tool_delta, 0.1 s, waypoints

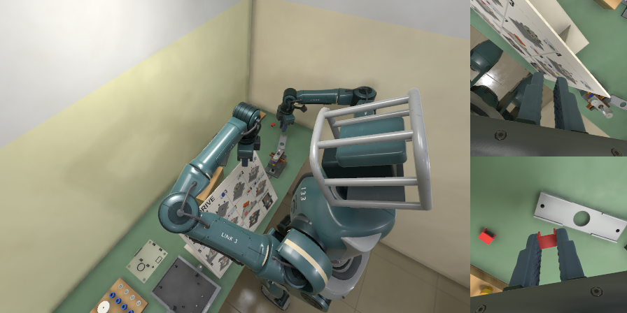R 243 875 846, 0 100 1, 25 1 -97, 19. L 25 627 452, 0 100 0, 5 0 100, 14. Base. Camera 958, -1 80 60, 100 1 0

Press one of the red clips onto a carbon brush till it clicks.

R482534476500500447481 L500500500500501500500 B500500500
